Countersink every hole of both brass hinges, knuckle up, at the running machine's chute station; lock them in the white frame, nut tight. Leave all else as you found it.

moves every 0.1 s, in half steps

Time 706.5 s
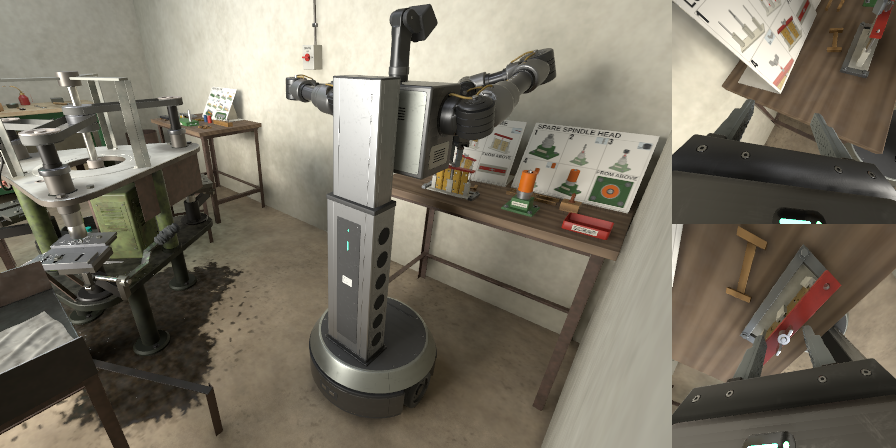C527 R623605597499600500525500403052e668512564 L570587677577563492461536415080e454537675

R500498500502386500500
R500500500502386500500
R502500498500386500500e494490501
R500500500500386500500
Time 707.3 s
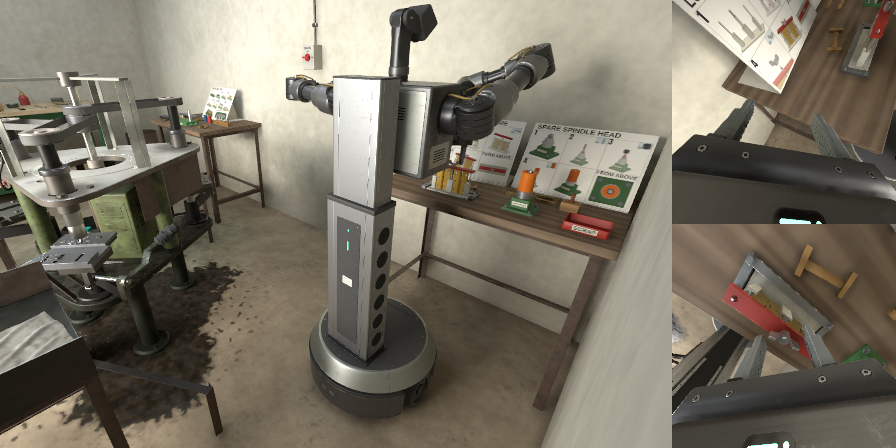C527 R623605597500600499597500525052e666508564 L570587677577563492461536415080e454537675

R500498500500386500500
R500498498500386500500
R502500498500414500500
R502500500500454500500
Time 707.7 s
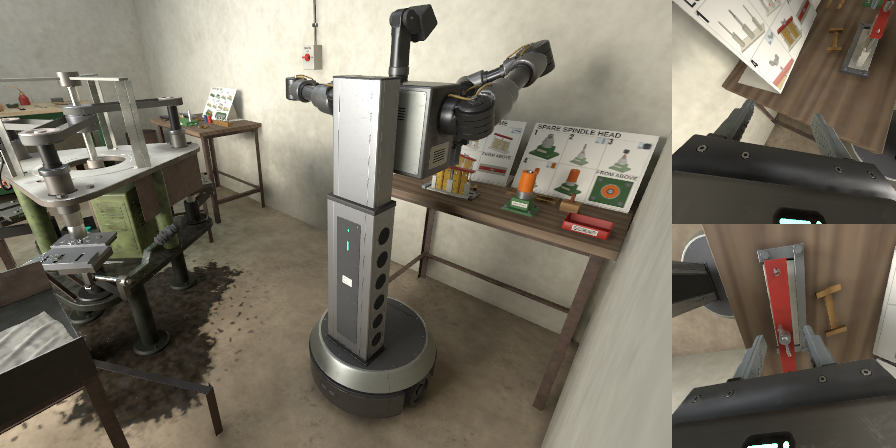C527 R623605597501600499556500583052e665507564 L570587677577563492461536415080e454537675

hold
R500500500500500500460
R498500500500502500460
R500500500500500500460
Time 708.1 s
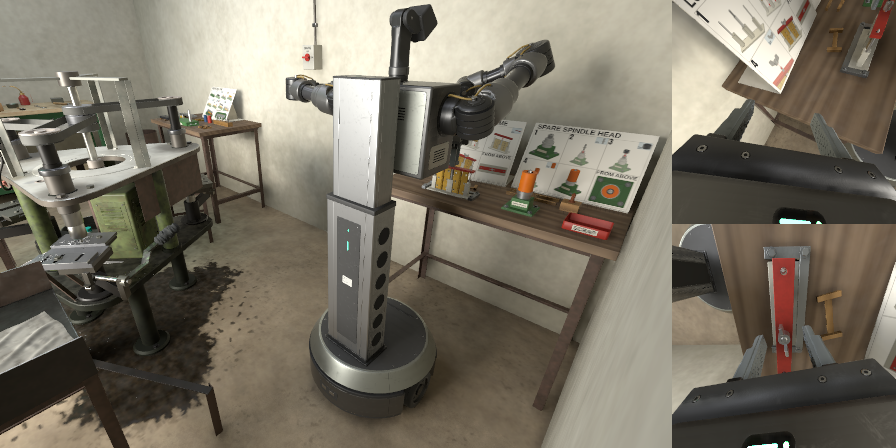C527 R623605597501600499551500586052e665507564 L570587677577563492461536415080e454537675

R500500500
R500500498500500500462
hold
hold
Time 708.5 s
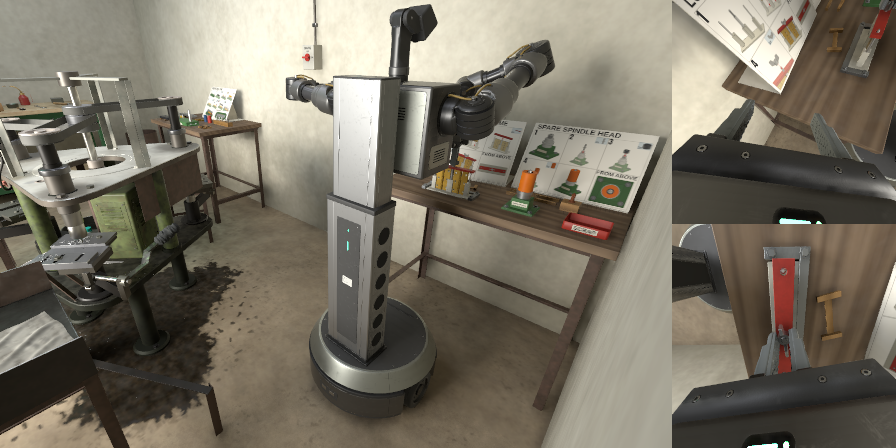C527 R623605597501600499551500586015e665507564 L570587677577563492461536415080e454537675

hold
hold
R500500500500528500500
R500500500500570500500e502500500
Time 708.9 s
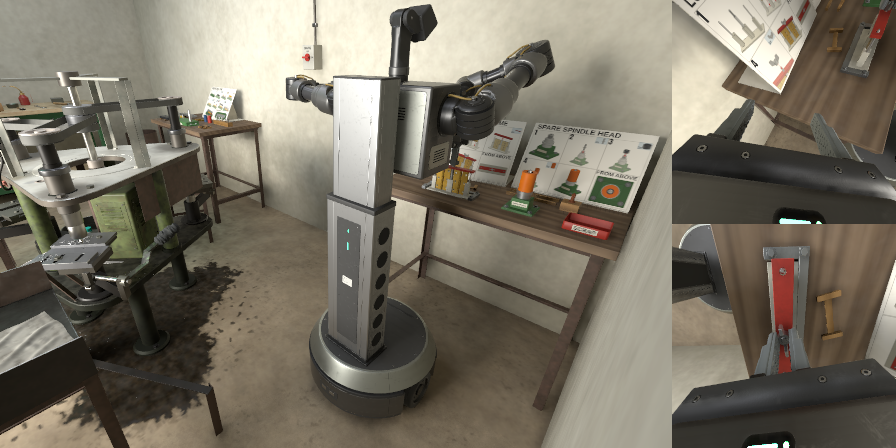C527 R623605597501600499555500583015e665507564 L570587677577563492461536415080e454537675

R500500498500602500500
R500500498500612500500
R500500498500614500500
R500500498500614500500e506506497
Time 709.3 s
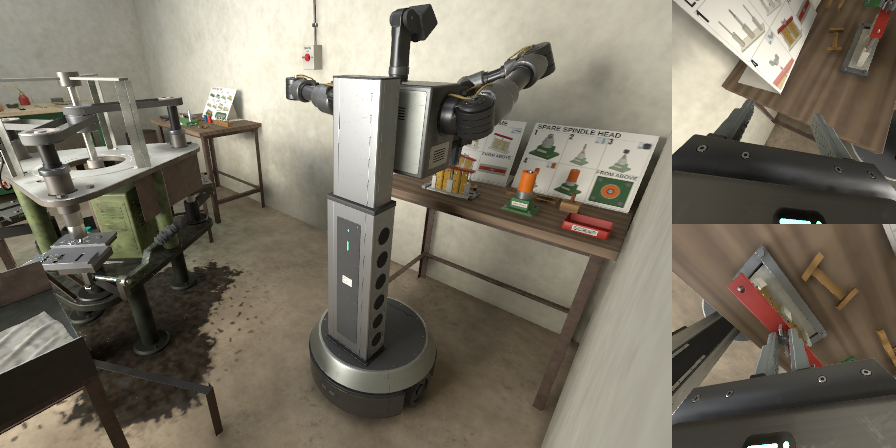C527 R623605597500600499594500535015e666508564 L570587677577563491461536415080e454537675

R500500498500616500500
R500500498500616500500
R498500498500616500500
R498500498500614500500e502506500
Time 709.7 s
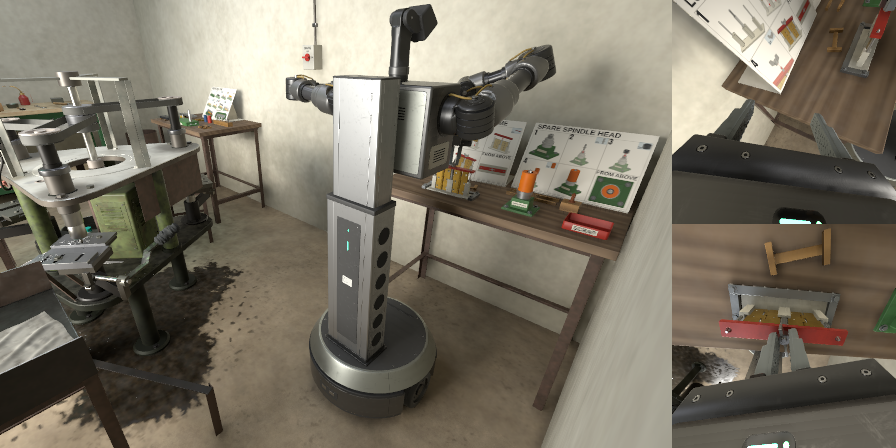C527 R623605597500600499586500449015e667510564 L570587677577563491461536415080e454537675

R498500498500614500500
R498500498500614500500
R498500500500614500500
R498500500500614500500e502504502
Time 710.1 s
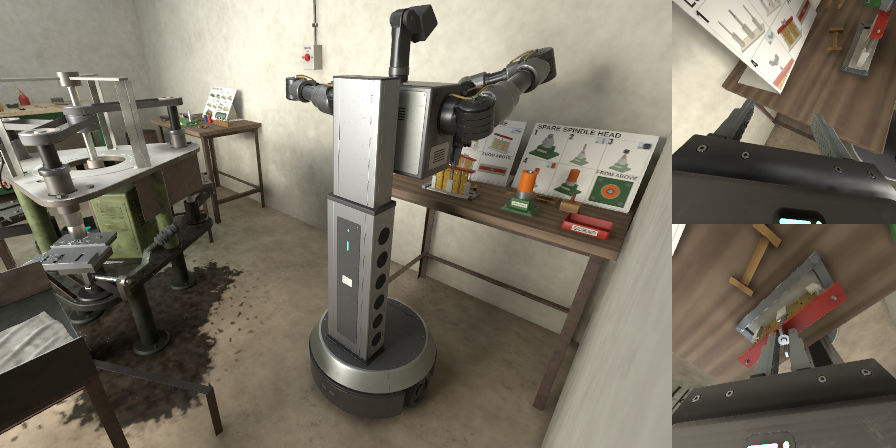C527 R623605597499600500534500406015e668512563 L570587677577563491461536415080e454538675

R498500500500616500500
R498500500500612500500
R498500500500586500500
R498500500500544500500
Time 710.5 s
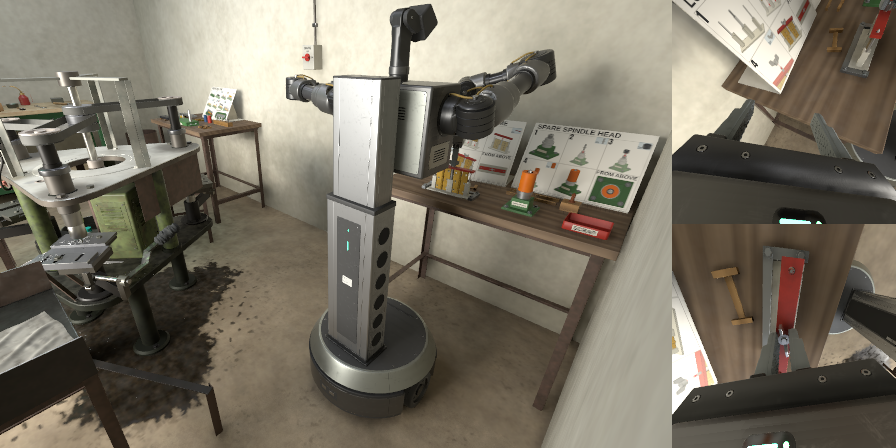C527 R623605597500600500459500409015e669513564 L570587677577563492461536415080e454537675

hold
R498500500500502500500
hold
hold
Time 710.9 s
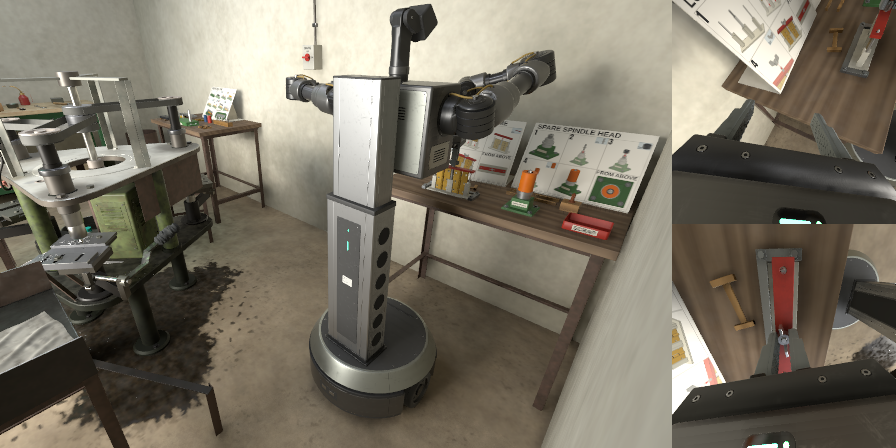C527 R623605597500600500449500414015e669513564 L570587677577563492461536415080e454537675

hold
hold
R498500500500498500537
hold
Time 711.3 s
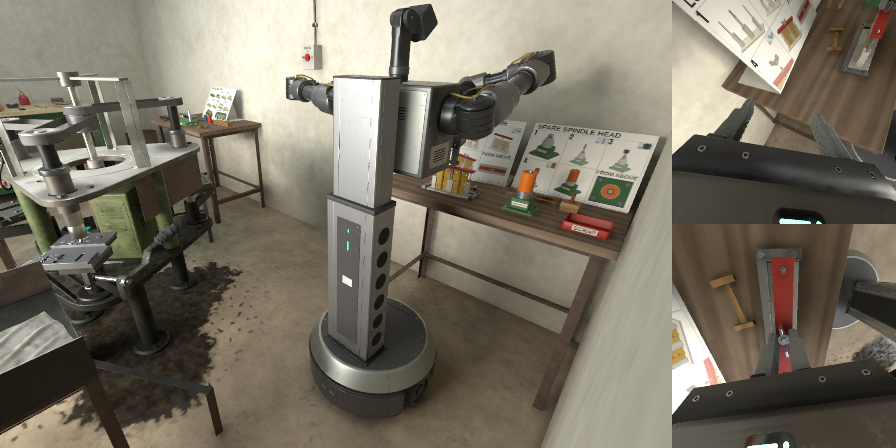C527 R623605597500600500449500414015e669513564 L570587677577563492461536415080e454537675

hold
hold
hold
hold
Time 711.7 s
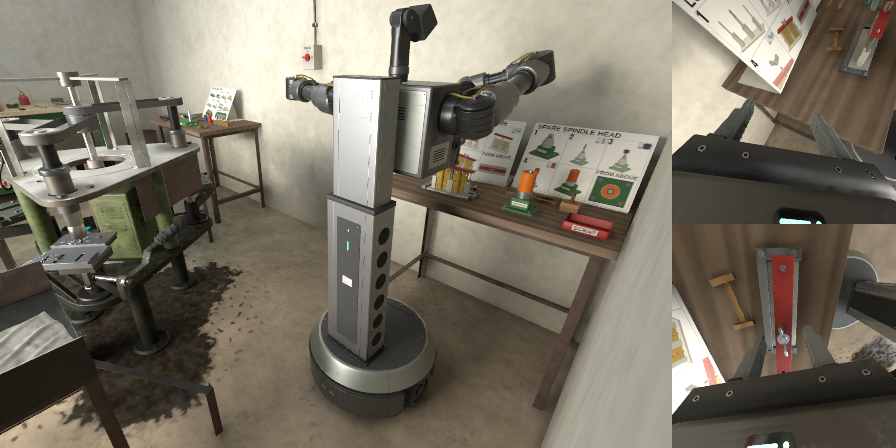C527 R623605597500600500449500414052e669513564 L570587677577563492461536415080e454537675

R502500500500498500500
R500500500500466500500
R500500500500422500500e496490498
R500500498500392500500
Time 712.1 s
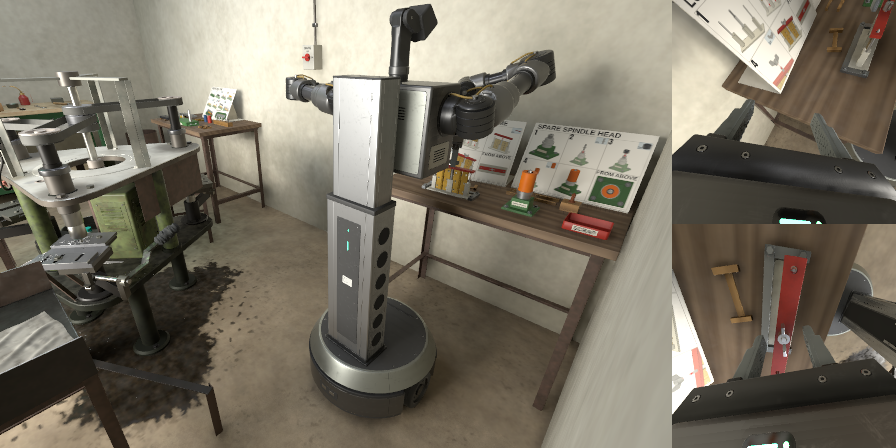C527 R623605598499600500471500404052e668513564 L570587677577563492461536415080e454537675

R500498498500388500500
R500498500500386500500
R500500500500386500500e496490500
R500500500500386500500
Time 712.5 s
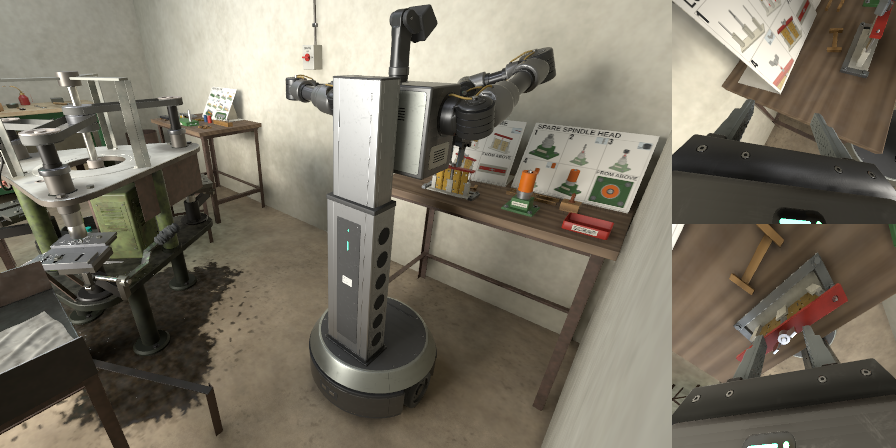C527 R623605597500600500546500411052e668511564 L570587677577563492461536415080e454538675

R500500500500384500500
R500500500500386500500e496490500
R500500500500386500500
R500500500500386500500
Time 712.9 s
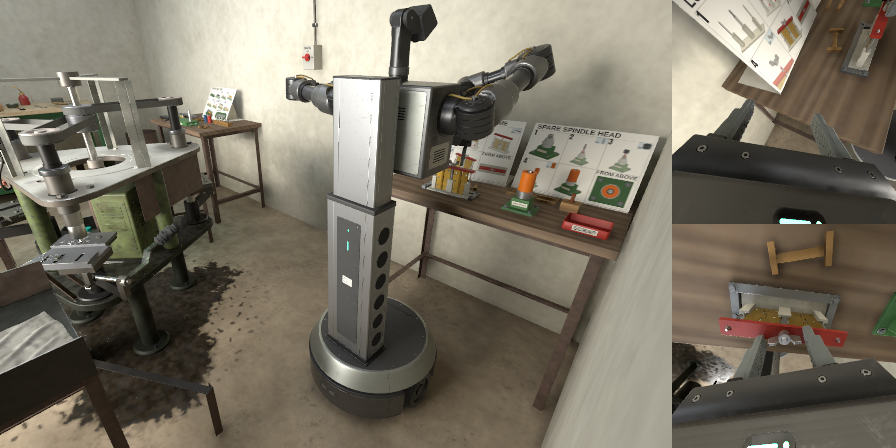C527 R623605597500600499595500470052e666509564 L570587677577563492461536415080e454537675

R500500498500384500500
R502500500500386500500e496488498
R502500500500386500500
R500498500500386500500
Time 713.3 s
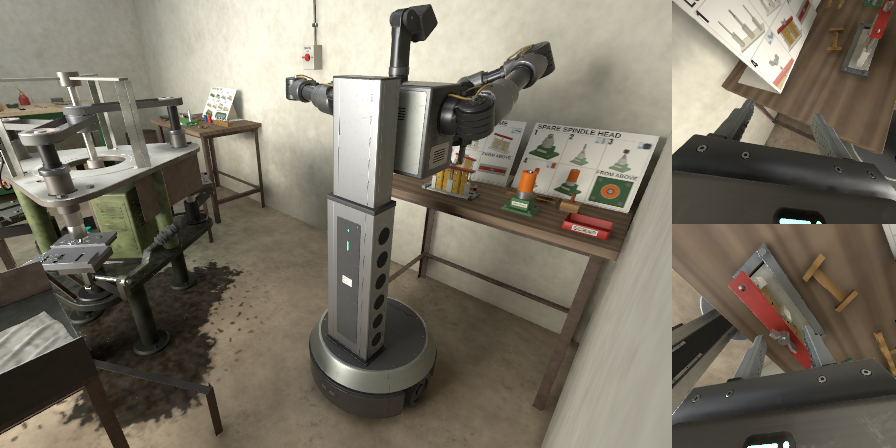C527 R623605597501600499589500546052e665507564 L570587677577563492461536415080e454537675

R500500498500388500500
R500500500500420500500
R500500500500462502500e498494498
hold
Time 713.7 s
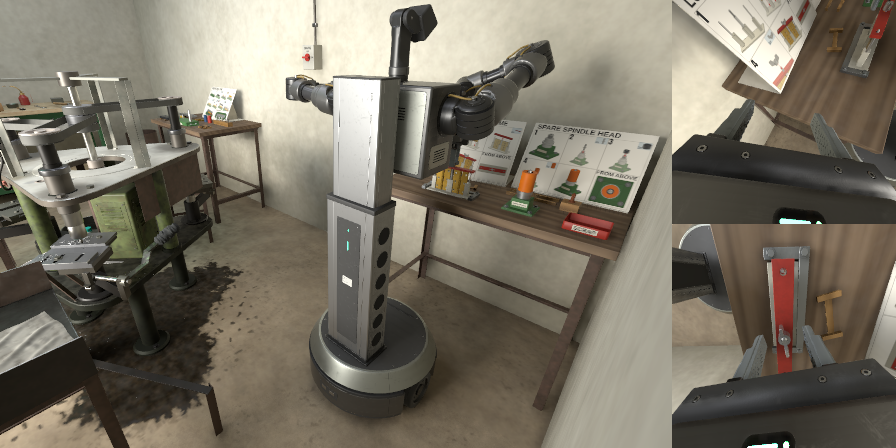C527 R623605597501600500552500586052e665507564 L570587677577563492461536415080e454537675

R500500500500500500460
R500500500500502500460
R500500500500500500460
R500500500500500500460
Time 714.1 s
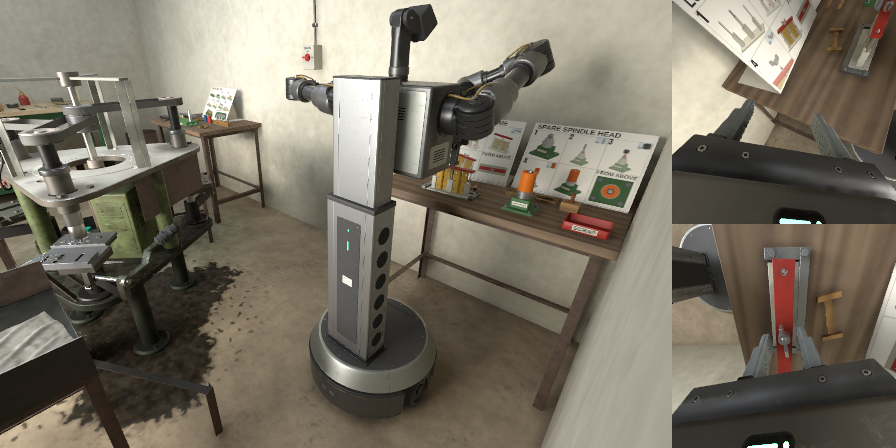C527 R623605597500600500551500586027e665506564 L570587677577563492461536415080e454537675

R500500500500500500472
hold
R500498498500504500500
R500500498500536500500
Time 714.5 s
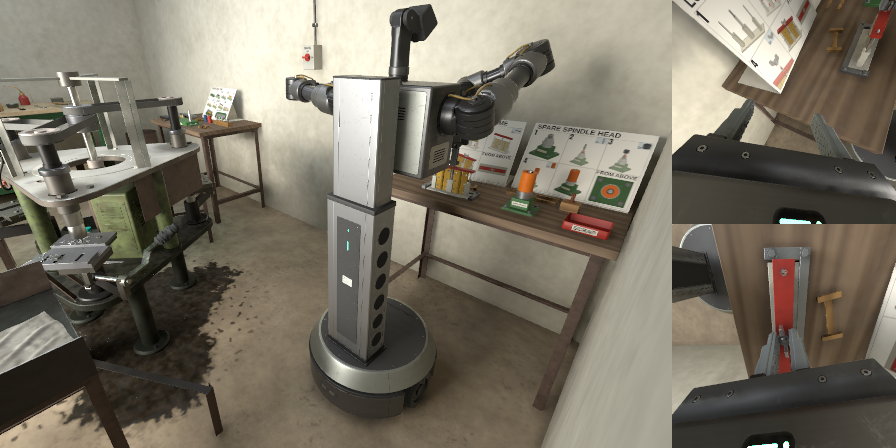C527 R623605598500600500551500586015e665506564 L570587677577563492461536415080e454537675

R500500498500578500500
R500500498500604500500
R500500498500612500500e504506500
R500500498500614500500
